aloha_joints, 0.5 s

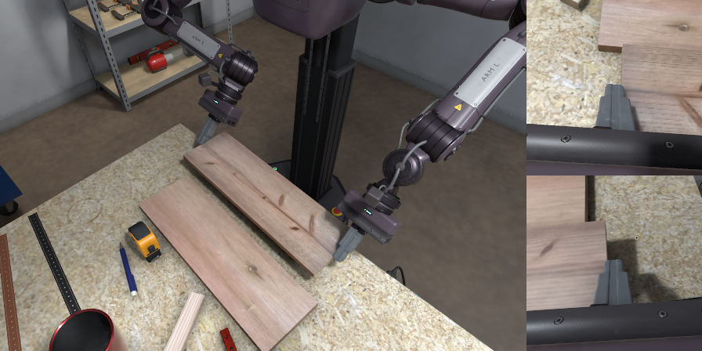R joints 51 20 -108 110 67 -92 -137, 437 6 58, 69 -4 -73, -7 -100 -1, 0. L joints 81 100 -116 109 -12 -8 -95, 466 467 60, 68 -6 -73, -8 -100 1, 0. Torso joints 790. Camera 836 608 705, -48 -46 -75, -69 72 0
[1.411, 1.742, -2.024, 1.909, -0.211, -0.139, -1.658, 0.00, 0.898, 0.344, -1.887, 1.918, 1.170, -1.613, -2.391, 0.00, 0.790]

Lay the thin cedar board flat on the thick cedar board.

[1.419, 1.668, -2.000, 1.850, -0.236, -0.100, -1.620, 0.00, 0.757, 0.330, -1.678, 1.870, 1.100, -1.524, -2.513, 0.00, 0.790]
